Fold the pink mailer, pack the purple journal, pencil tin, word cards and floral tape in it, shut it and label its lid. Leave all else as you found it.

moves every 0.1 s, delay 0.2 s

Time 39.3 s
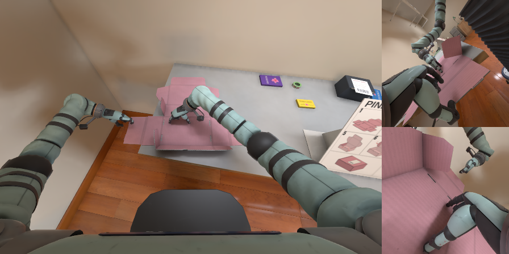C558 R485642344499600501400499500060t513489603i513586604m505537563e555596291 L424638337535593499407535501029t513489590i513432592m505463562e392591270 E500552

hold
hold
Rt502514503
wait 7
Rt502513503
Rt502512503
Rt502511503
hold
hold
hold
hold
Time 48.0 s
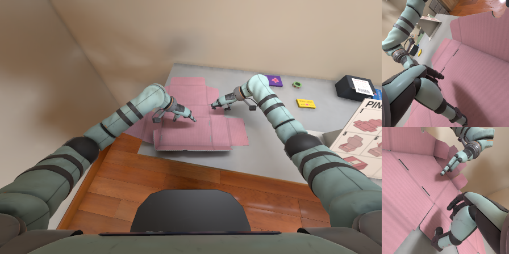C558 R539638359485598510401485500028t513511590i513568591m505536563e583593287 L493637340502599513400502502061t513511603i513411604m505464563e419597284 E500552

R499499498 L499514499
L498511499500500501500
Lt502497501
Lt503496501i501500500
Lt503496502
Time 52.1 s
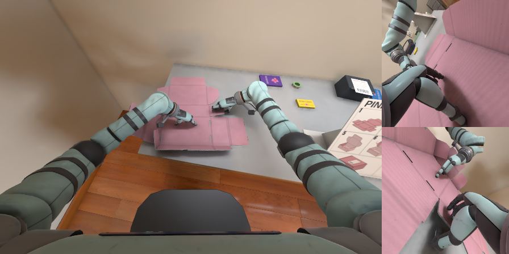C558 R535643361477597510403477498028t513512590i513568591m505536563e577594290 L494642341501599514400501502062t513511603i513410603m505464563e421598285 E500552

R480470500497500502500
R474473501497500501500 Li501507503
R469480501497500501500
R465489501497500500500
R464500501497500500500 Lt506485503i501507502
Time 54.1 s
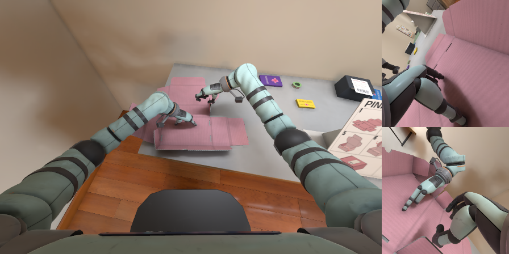C558 R516616353471595510404471497018t513517590i514560591m505536563e581596286 L494642341500599514400500502061t513511603i513411604m505464563e421598285 E500552

R529491463515496509500t501504500i501495500
R532502463515496509500t501504500i501495500m500501500 Lt506482504
R532513462513496509500t500504500i500495500 Li500506501
R530521462511497507500t500503500i500495500e508522442
R526526462509498506500t500503500i500495500
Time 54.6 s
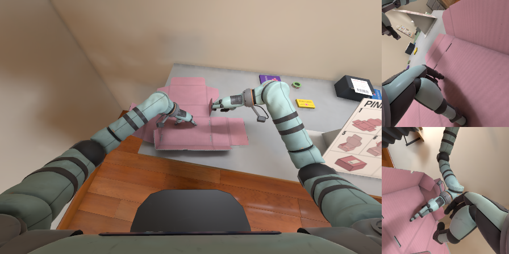C558 R530611333456583534410461481010t514522591i515553592m505536562e596608260 L494642341501599514400500502061t513511603i513411604m505464563e421598285 E500552

R523530462507498506500t500504500i500495500 Lt506482504
R521531462506498505500t500504500i500495500 Lt506483504i501505501
R519532462506498504500t500504500i500495500 Li501505501
R516533462505498504500t500503500i500496500 Li501504501
R515533463504498504500t500504500e489503458 Li501504501
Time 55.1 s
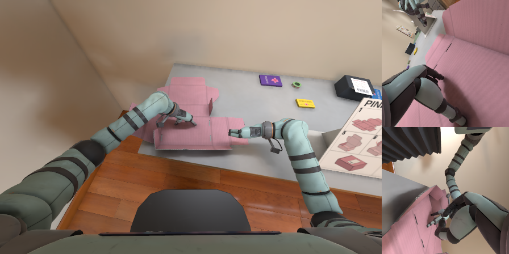C558 R543625313446572544416454471002t514527591i516546592m505537562e595615230 L494642341501599514400500502061t512512603i512412604m505464563e421598285 E500552

R511525471503499503500t500504499i500498499 Li502503501
R504511487t500505499 Lt507483504i502502500
R500502498t500505500 Lt507484504i502502500
Li502501500
Rt500504500 Li501501500
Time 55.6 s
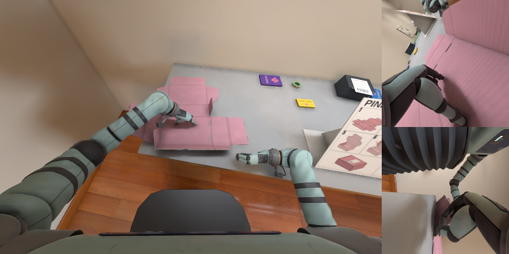C558 R548637299441565548419452467000t514532590i516543592m505537562e591616217 L494642341501599514400500502061t512512603i513412604m505464563e421598285 E500552

Rt501502498i501497498m500500499 Li501501500
R497500502m500500497 Li501500500
R486506509 Li501500499
R475510518m500500497 Li501500499
R477504526500500499500i500497499m500500498 Li501500499
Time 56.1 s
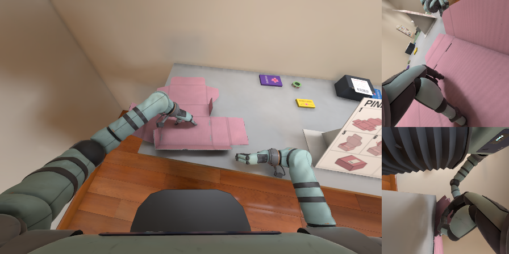C558 R546639300441566547419452467000t515534590i517543591m505537560e590617218 L493642341500599514400500502061t512511603i513411604m505464563e421598285 E500552

R485494530m500500498 Li501499499
R489486532498501498500 Li501499499
R488483531496502497500 Li501499499
R481483528491503497500t500502499e497499532 Li501499499
R475484523486502497500i500498499e496497533 Li501499499
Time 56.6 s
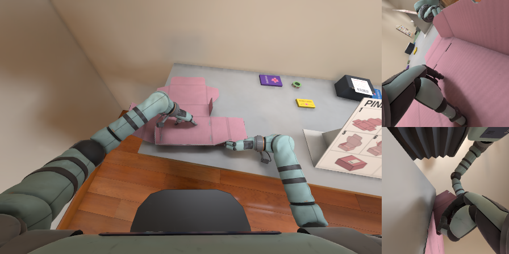C558 R536635317444570545417453470000t515533590i516542592m505537557e587618234 L493642341500599514400500502062t513511603i513410603m505464563e421598285 E500552

R472488515483502497500 Li501499499
R472492509481502498500 Li501498499
R473496503481501498500 Lt507485503
R474498497482500498500i501499499
R473502491483501497500
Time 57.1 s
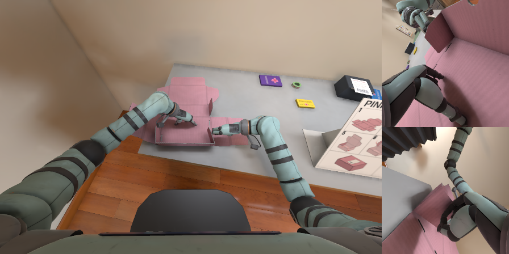C558 R523631322449583523414450487000t514533590i516542592m505537557e586617250 L493642341500599514400500502062t513511603i513410603m505464563e421598285 E500552

R473506486486501497500t500501499 L498510499i501498498
R475511480491500497500 Lt506486503
R479514478496500497500e488509485 Lt506487503i501498498
R488509485 Lt506488503
R497501496 Li501498498
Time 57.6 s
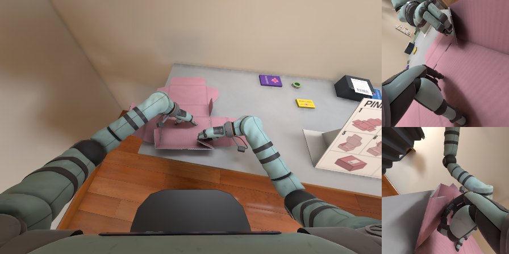C558 R510636313454588505411454499000t514533590i517542591m505537557e581618250 L493642341500599514400499502062t513511603i513409603m505464563e421598285 E500552

R505486507
R512472514501500500500 Li501498498
R516465512502500498500
R519464507501500496500
R522468505500500494500t500496501i499504500m500500501
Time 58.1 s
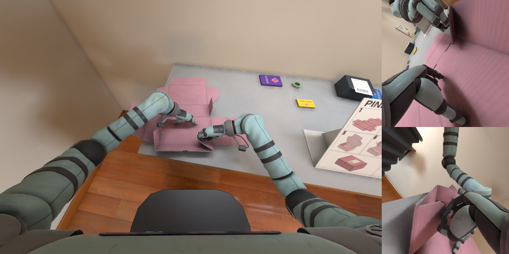C558 R513627316455589507411455498000t514533590i517542591m505537557e586615254 L494642341500599514400499502062t513511603i513409603m505464563e421598285 E500552

R525474506500500492500t499486502i498516502m500500503e523482515
R530489514499500493500t498480501i497522500m500500505e518484513 Li500498498
R534505523498500494500i497521500e513486511 Li500497498
R535513525498501494500t499489500
R536514523498501493500t500495499
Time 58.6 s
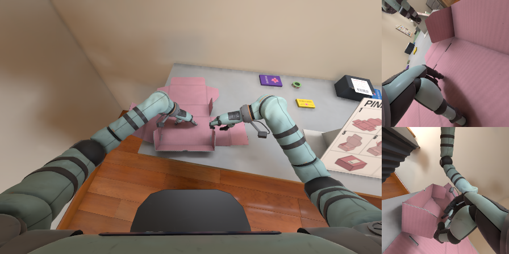C558 R529619322467594506406467499021t513516591i514562592m505537562e597606262 L493642341500599514400499502062t513511603i513409603m505464563e421598285 E500552

R537517519498500493500
R537519516498500493500 Lt506488503
R537521513498501493500
R537522511498501493500
R536524510499500493500
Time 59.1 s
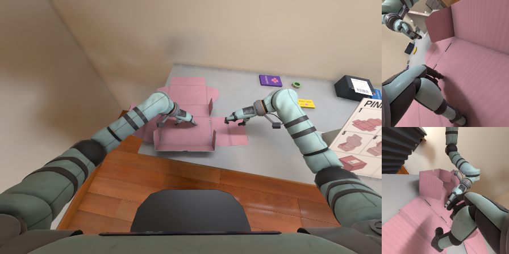C558 R550629332478598502402478501029t513511590i513568592m505537562e602600265 L493642341500599514400499502062t513511603i513409603m505464563e421598285 E500552

R533523508499500494500e500499503
R520514504499500496500
R506504501
hold
Lt505488503
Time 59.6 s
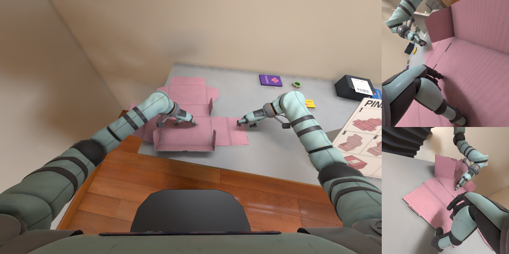C558 R564638335486599500401486501029t513511590i513568592m505537562e603599267 L493642341500599514400499502062t513511603i513409603m505464563e421598285 E500552

R499500500
R498505500
R497511501 Li501498498
R497514500 Li501498498
R496513500 Li501498498
R492507500
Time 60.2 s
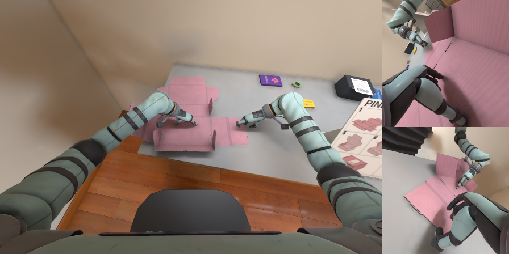C558 R563642335486599500401486501029t513511590i513568592m505537562e601600267 L493642341500599514400499502062t513511603i513409603m505464563e421598285 E500552

R488500500 Li501497498
R491497500 Li501497498
R497494501 Li501497498
R498491501500500501500 Li501497498
R498488500 Li501497498
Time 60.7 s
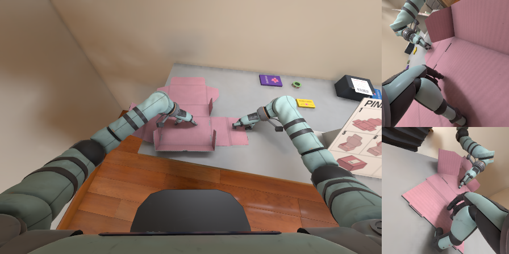C558 R560644335486599500401486501029t513510591i513568592m505537562e600601267 L493642341500599514400499502062t513511603i513409603m505464563e421598285 E500552

R496483500500500502500t500501500 Li501497498
R493478500500500503500 Li501497498
R489476501500500504500 Lt505488502i501497498
R484477501500500504500t500502499 Li501497498
R480479500500500504500t500503499 Li501497498
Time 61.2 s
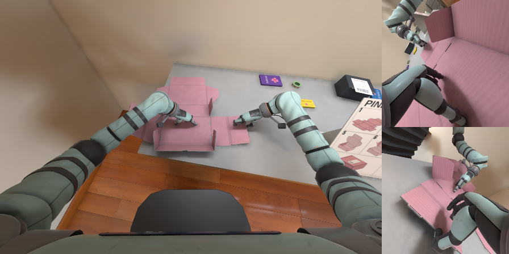C558 R558634335482598501402482501031t513509591i513568592m505537562e602599267 L493642341500599514400500502063t513512603i513409603m505464563e421598285 E500552

R481484500 Li501497498
R496497500499500502500t500503499 Lt505489502i501498498
R512511501t500503499
R520520500 Lt504490502
R521524500
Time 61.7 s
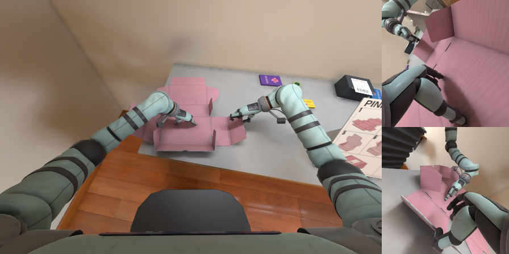C558 R554628335478598500402478501029t513511590i513568592m505537562e603598268 L493642341499599514400499502061t513510603i513409603m505464563e421598285 E500552

R517527500t500499501
R511528500t500498501e490509498 Li501499499
R500519500 Li501499499
R490507501t500499500 Li501499499
R483500501501500500500 Li501499499
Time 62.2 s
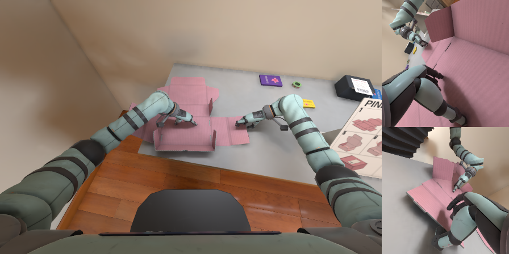C558 R562642335477597500403477501028t513512591i513568592m505537562e600602266 L493642341499599514400499502062t513510603i513409603m505464563e421598285 E500552

R480495501500500502500 Li501499499
R482483500500500504500 Lt504489502i501499499
R486470500500500505500
R486466500500500505500
R484466501500500504500
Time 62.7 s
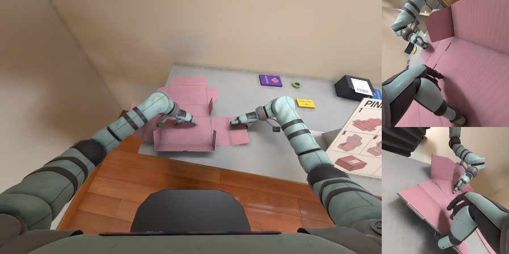C558 R554638335473596501404473501029t513510591i513568592m505537562e599602267 L493642341499599514400499502062t513510603i513409603m505464563e421598285 E500552

R482467501500500504500
R479469501500500504500
R475472501499500504500 Li500499499
R473475500499500504500
R470478501500500504500 Li500500499
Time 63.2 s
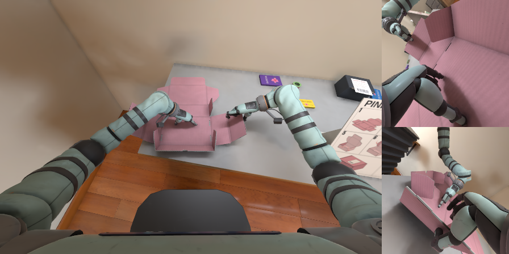C558 R544621335466594501406466501029t513511591i513568592m505537562e600599270 L493642341499599514400499502061t513510603i513409603m505464563e421598285 E500552

R468482501500500504500e485504509
R466486501500500506500 Li501500499
R465492501500500508500 Lt504488502i501499499
R465498500500500510500 Li501499499
R469501500500500511500t500501499 Li501499499
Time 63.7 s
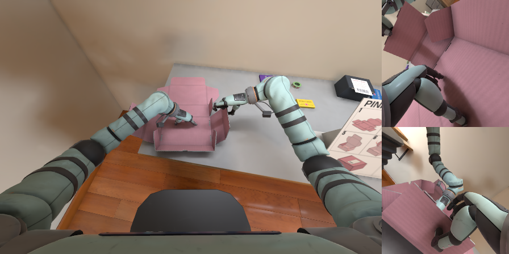C558 R527611335458591500409458501029t513511591i513568592m505537562e592601275 L493642341499599514400499502061t513510603i513409603m505464563e421598285 E500552

R494498500t500502499 Li501500499
R523492500500500501500 Li501500499
R537490500500500498500m500499499
R539491500500500496500t500499500m500499500
R538492501500500496500e521488497
